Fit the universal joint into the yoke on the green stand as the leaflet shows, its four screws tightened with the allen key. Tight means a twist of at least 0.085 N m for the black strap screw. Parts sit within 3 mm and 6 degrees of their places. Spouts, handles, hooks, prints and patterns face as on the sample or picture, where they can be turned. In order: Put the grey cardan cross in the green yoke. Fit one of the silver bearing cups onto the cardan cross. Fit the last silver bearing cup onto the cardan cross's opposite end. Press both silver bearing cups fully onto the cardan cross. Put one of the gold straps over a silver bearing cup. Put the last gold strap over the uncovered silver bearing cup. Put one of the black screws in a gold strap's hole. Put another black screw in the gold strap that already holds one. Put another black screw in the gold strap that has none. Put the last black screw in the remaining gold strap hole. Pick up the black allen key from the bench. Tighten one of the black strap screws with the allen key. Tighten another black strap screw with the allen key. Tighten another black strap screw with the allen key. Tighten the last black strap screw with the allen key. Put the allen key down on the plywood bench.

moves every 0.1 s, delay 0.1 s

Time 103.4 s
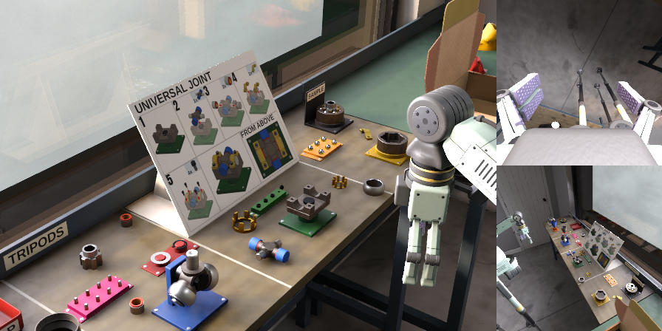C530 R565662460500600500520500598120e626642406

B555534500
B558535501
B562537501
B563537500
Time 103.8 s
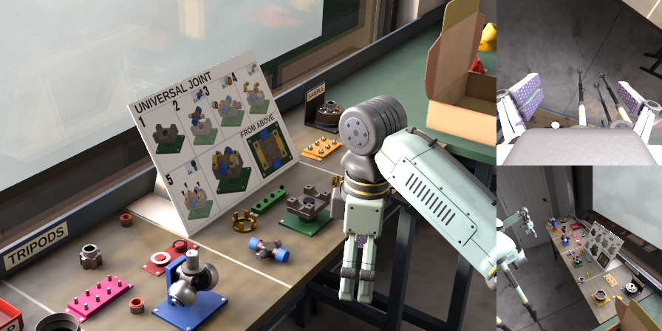C530 R540662451500600500520500598120e602642397

B563538500
B563538500
B561537500
B559535500
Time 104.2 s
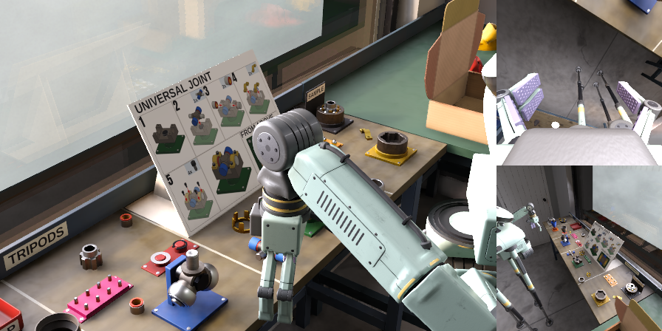C530 R511662441500600500520500598120e574642387

B555533500
B551531501
B545527501
B538523500
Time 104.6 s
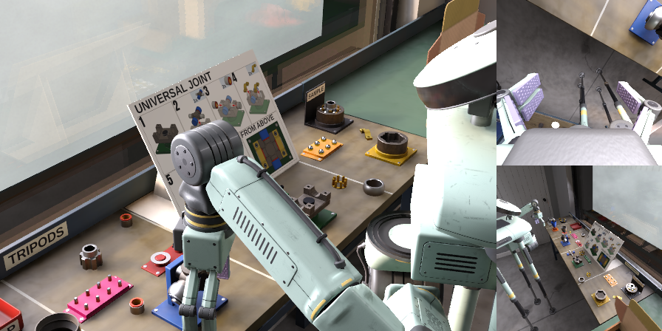C530 R487662432500600500520500598120e548642378

B531518500
B524514500
B515509500
B508505500
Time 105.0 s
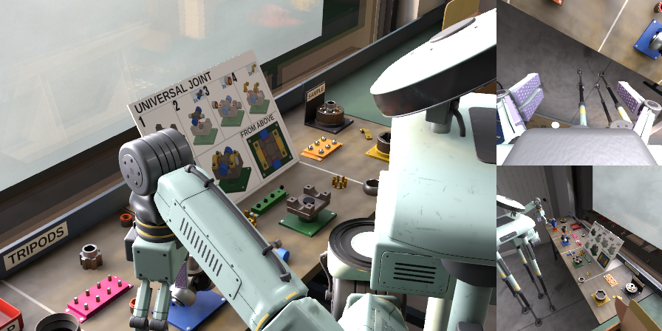C530 R473663428500600500520500598120e534642373

hold
hold
hold
hold
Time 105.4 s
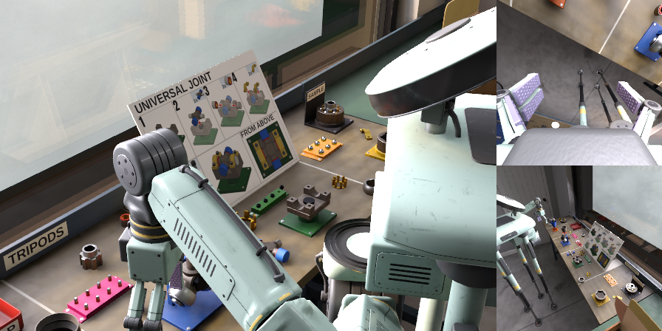C530 R473662427500600500520500598120e531642372

hold
R502501505500502500484e501497501
R504503511500505500500e502493503
R508506522499510500500e496493504
R511508532499515499500e487496504
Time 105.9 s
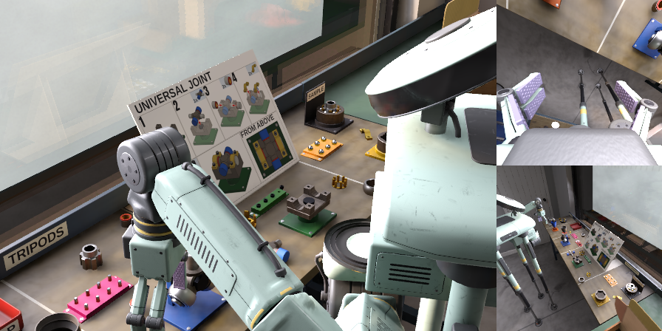C530 R474663430500600500524500597112e532640373

R514510539499518499500e479496507
R515511543499520499500e475495509
R515512544499520500500
R515511543499520499500
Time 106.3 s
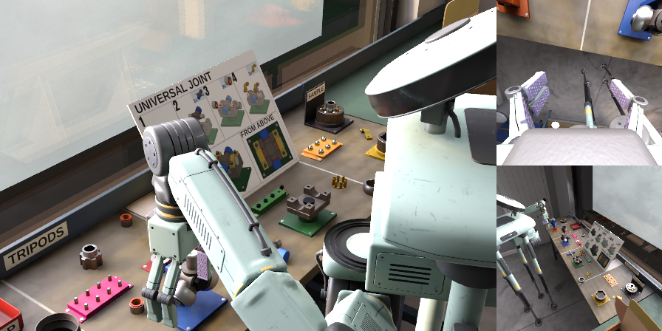C530 R479667447501600497549502587104e525638375

R515511543499520499500
R516511544499520499500e468489520
R516512545499520499500e468487524
R516512545500520499500e461493528
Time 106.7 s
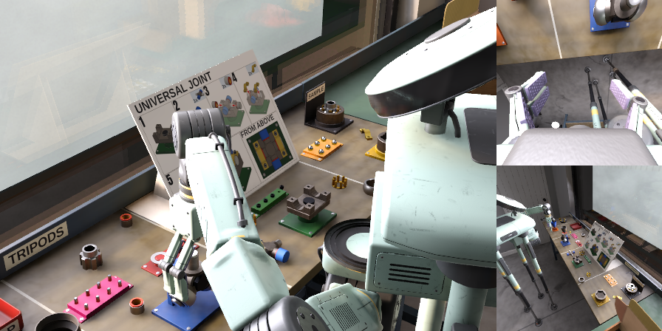C530 R485672464500600495571503570104e511635382

R515512545500521499500e455498532
R515511544500521499500e448506538
R515511545499520499500e448506544
R515511544499520500500e449511550
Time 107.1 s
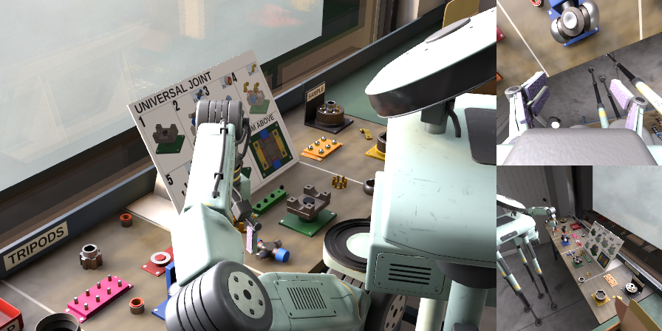C530 R492677483500600493589503546104e494632396

R515512544499520500500e457507552
R515512544500520499500e468500552
R515511544500520499500e471503556
R515511544500520499500e471511560
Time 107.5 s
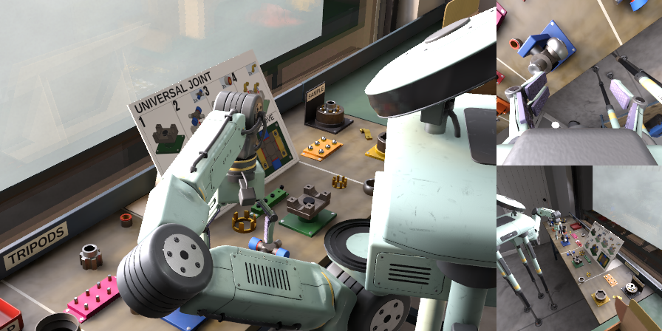C530 R498681501499600491598503520104e476634417

R515512544499520499500e476511560
R515512544499520500500e485504557
R515512543500520500500e492502554
R515514541500520500500e495504551
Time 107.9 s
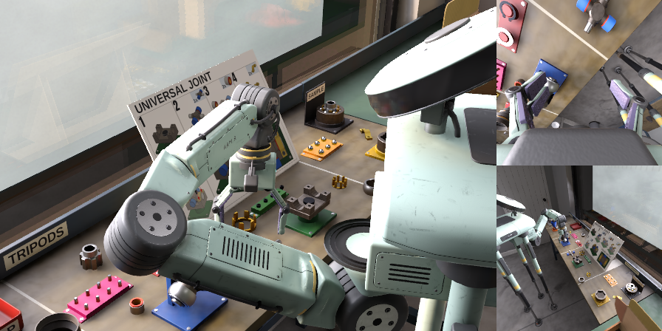C530 R504686519497599490600502491104e466637442

R513517539499520499500e496507548
R513521538499521499500e497510546
R510526532500520499500
R508530525500518500500
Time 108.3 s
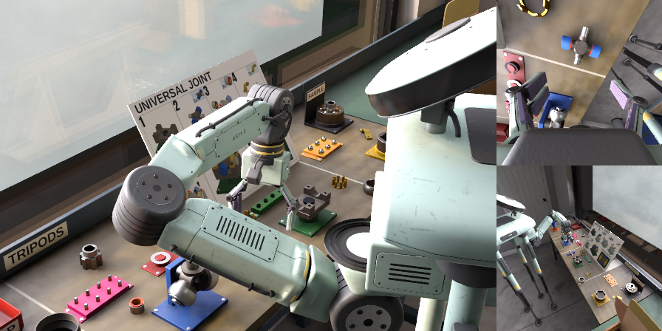C530 R510694535495599489593501462104e465640463

R505531518500516500500
R504529513500513500500
R502523507500508500500
R501515502e499505503
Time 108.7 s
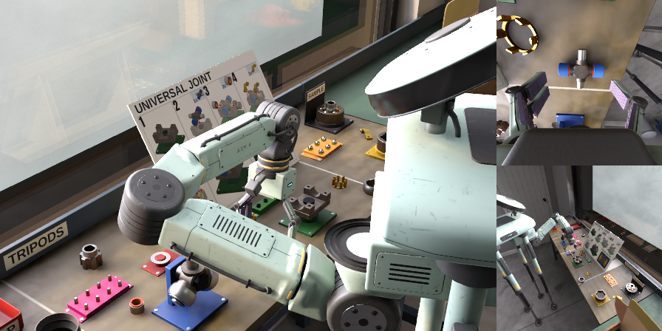C530 R512706542493599489583500444104e464647474

R500508500501501500500e499501498
hold
hold
hold
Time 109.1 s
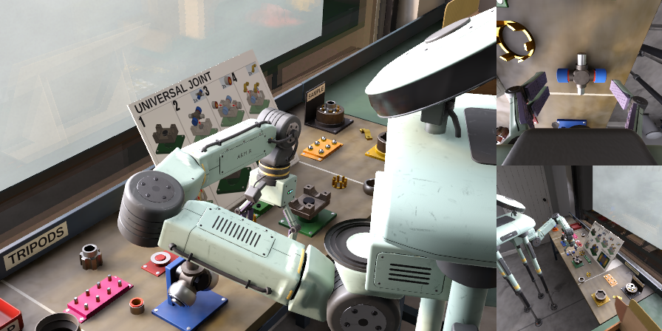C530 R512709542493599490582500442104e463648475

hold
R501503499
R502507499
R503513499500500499500
R502516500
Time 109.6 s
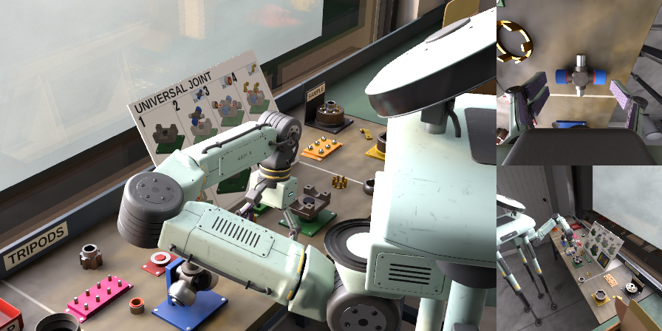C530 R512711542493599490582500443104e463649475

R501514500
R500509500
hold
R500502500
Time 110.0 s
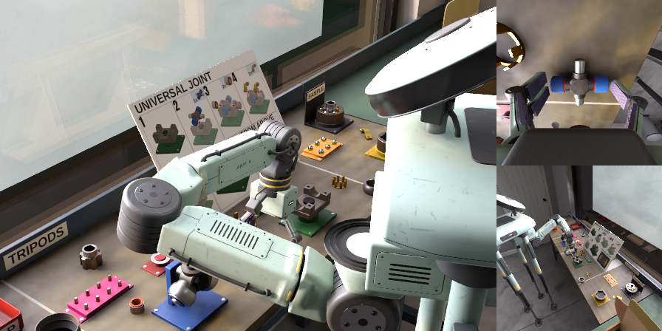C530 R513716542494599490582500443104e462652476

hold
R500500500500500500475
hold
hold
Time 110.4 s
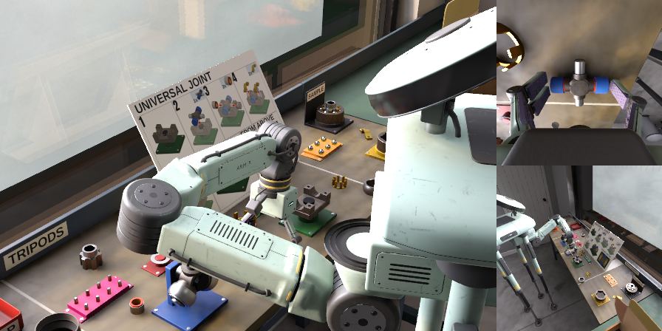C530 R513716542494599490582500443100e462652476

hold
hold
hold
hold
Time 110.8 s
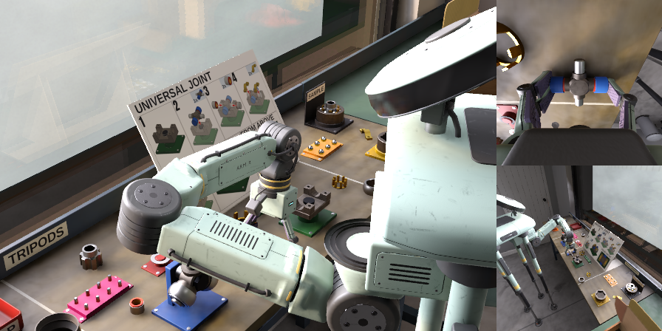C530 R513716542494599490582500443088e462652475

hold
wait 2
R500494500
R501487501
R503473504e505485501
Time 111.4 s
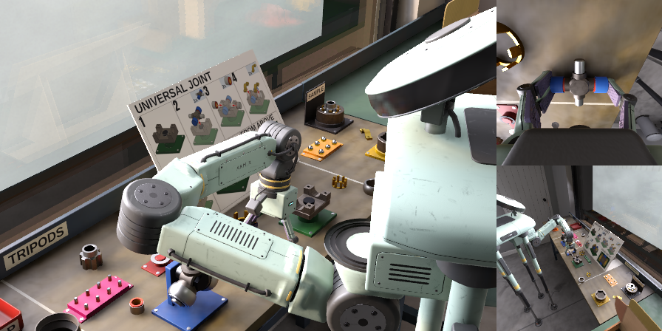C530 R513716542494599490582500443088e462652475

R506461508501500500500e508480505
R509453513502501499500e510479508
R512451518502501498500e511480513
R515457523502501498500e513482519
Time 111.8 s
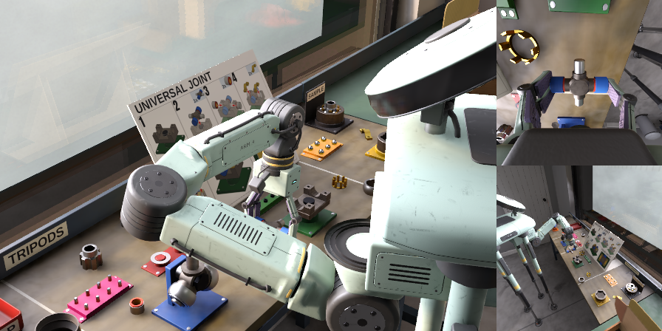C530 R515702545494599492582500442088e465646477

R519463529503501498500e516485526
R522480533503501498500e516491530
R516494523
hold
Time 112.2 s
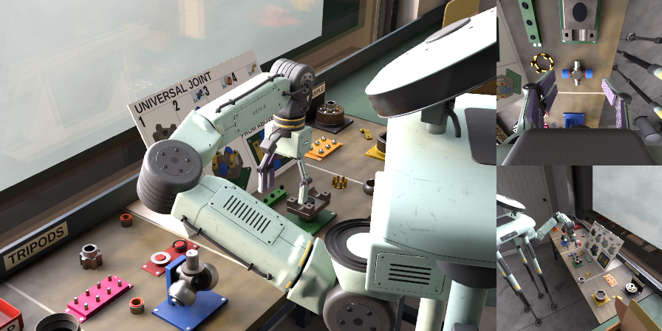C530 R522687556497600495581500441079e471640487

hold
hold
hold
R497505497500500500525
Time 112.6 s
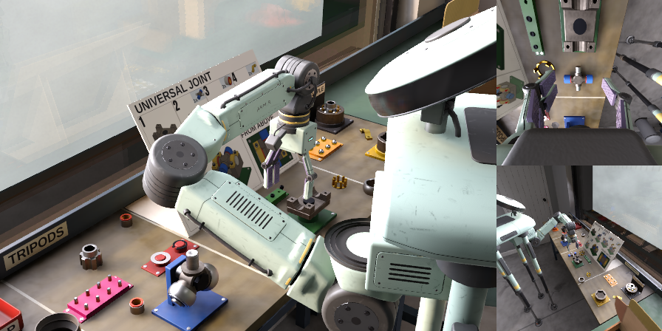C530 R524687558497600496581500441079e472639489

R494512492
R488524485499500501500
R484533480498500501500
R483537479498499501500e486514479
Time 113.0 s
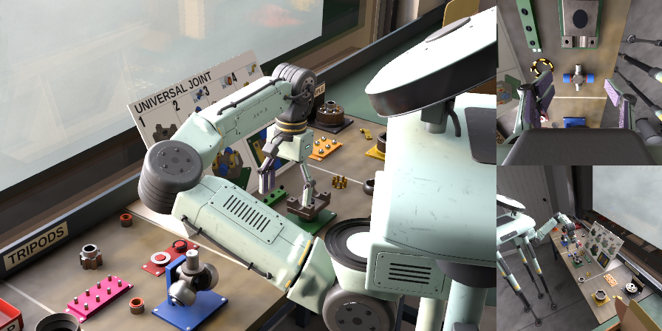C530 R521692555497600496581500441091e469642486

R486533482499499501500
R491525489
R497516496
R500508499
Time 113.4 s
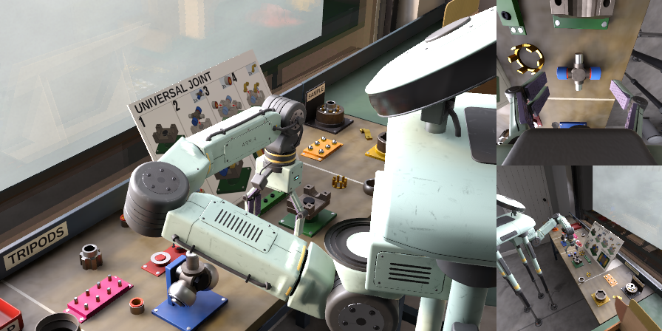C530 R516705548495600494581500442104e465647479

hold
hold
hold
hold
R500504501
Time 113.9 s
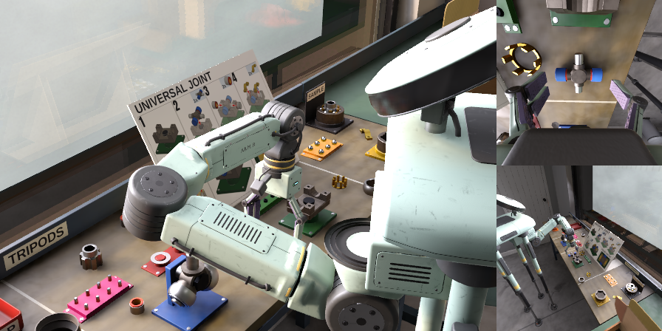C530 R516707548495600494581500442104e464648479

R500510501
R500517501499501500500
R500519500
R500517500
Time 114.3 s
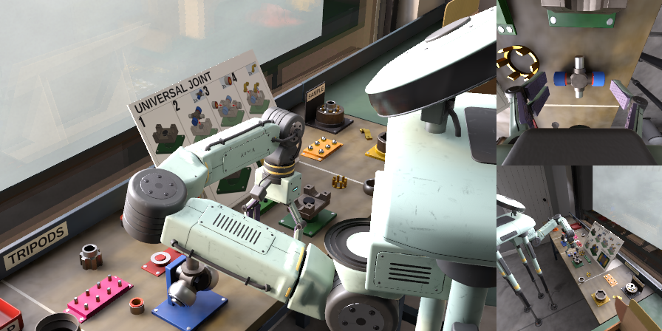C530 R516712548495600493581500441104e464650480

R500511500
R500505500e500498499
R500502500e501496499
Re500498499
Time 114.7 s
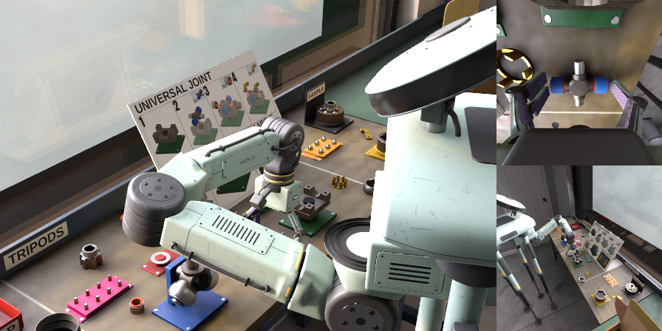C530 R516716548495600493581500441104e464653481

hold
hold
R500500500500500500475
hold
hold
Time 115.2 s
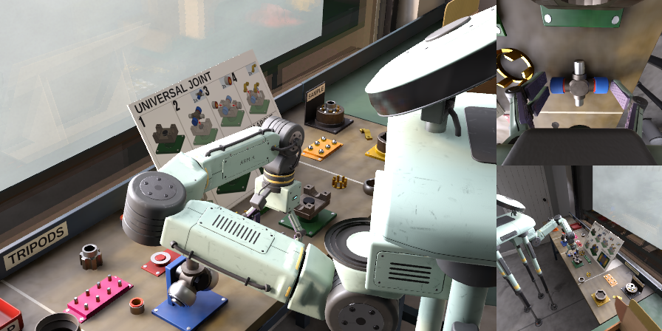C530 R516716548495600493581500441104e464652481

hold
hold
hold
hold
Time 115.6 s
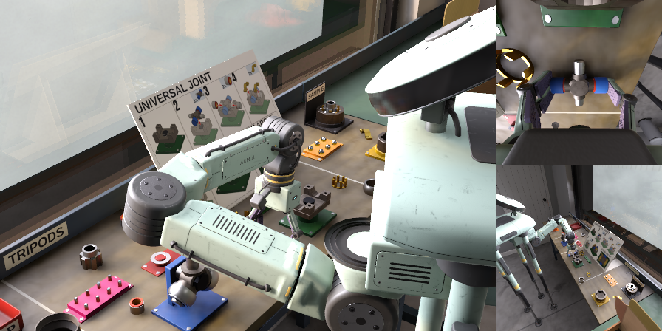C530 R516716548495600493581500441088e464652481

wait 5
R500501500
hold
hold
R500494500
R500485500
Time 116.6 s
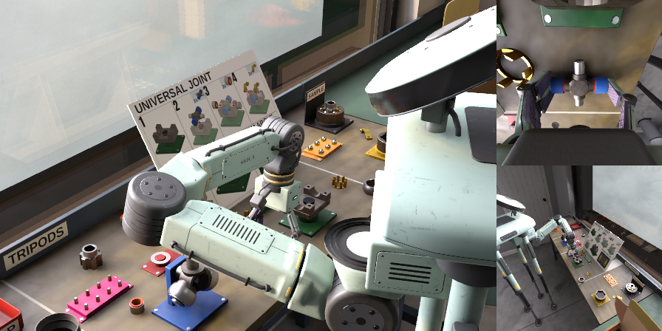C530 R516716548495600493581500441088e464652481

R500468500
R501453501
R503444505e510474501
R508445511501500500500e514473508
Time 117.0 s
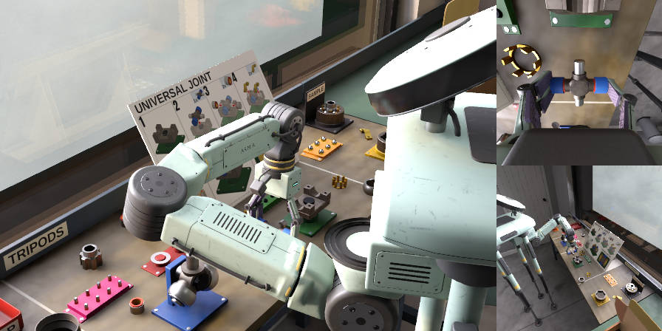C530 R516705548496600493581500441088e465648480

R518461524502500499500e517481523
R527478538503501498500e519490536
R532497545503501498500e521498544
R532507545503501498500e521504542
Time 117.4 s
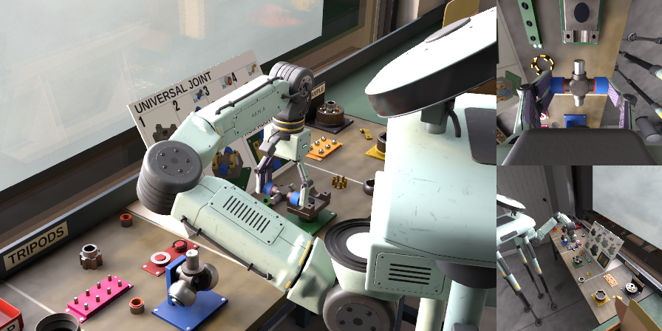C530 R522689557497600495581500441088e471640488

R528513538503501498500e518508536
R522514530503500498500e514508526
R513513518503500499500e507507515
R505511507e501506505
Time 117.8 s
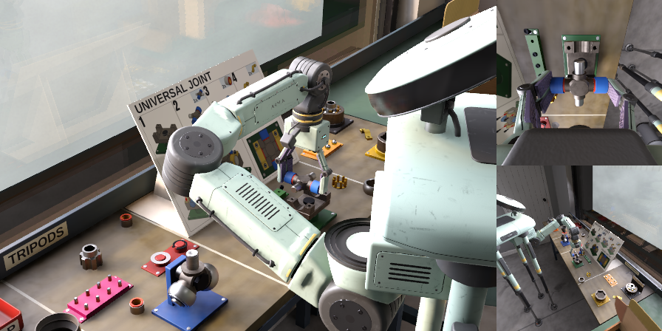C530 R533693573500600498580499440088e479643503

R501506501e498503500
R500502500e499501499
R500499500
hold
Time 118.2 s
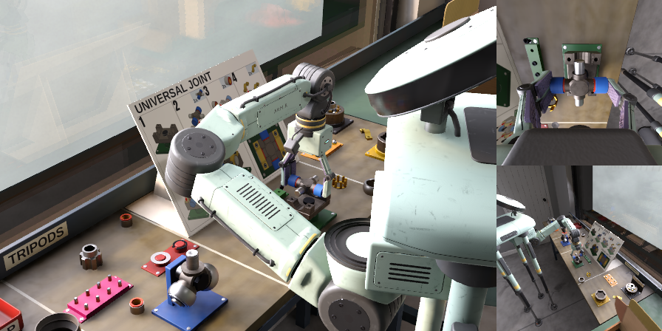C530 R535697575500600500580500440088e479644505

hold
hold
R502502499
R503506499
R503510499499501500500
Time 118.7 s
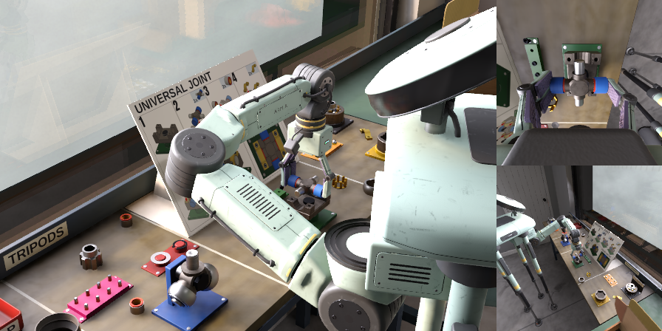C530 R535697575500600500580500440088e479644505

R503512499
R502511499
R501509500500500501510
R500504500500500501509
